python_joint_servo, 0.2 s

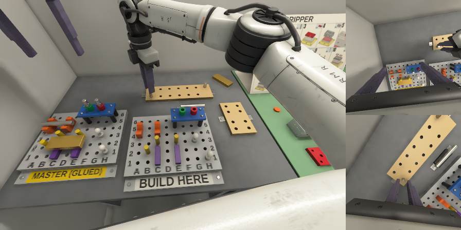R joints 97 -1 -92 46 -83 94 -65, 573 -9 915, 0 -1 -100, -93 -38 1, 26. L joints 124 22 -113 51 119 -103 17, 570 233 1088, 0 0 -100, -14 -99 0, 121. Torso joints 291. Base. Head -12 51. Camera 144 -16 1253, 61 -13 -78, -21 -98 0
right.servo_j([1.700, -0.020, -1.613, 0.809, -1.447, 1.634, -1.127])
right.gripper.move(0.026)
left.servo_j([2.157, 0.388, -1.973, 0.884, 2.083, -1.791, 0.303])
left.gripper.move(0.121)
torso.move(0.291)
base.move(0.000, 0.000, 0.000)
head.move(-0.210, 0.894)

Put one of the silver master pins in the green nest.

right.servo_j([1.693, -0.013, -1.616, 0.824, -1.452, 1.622, -1.119])
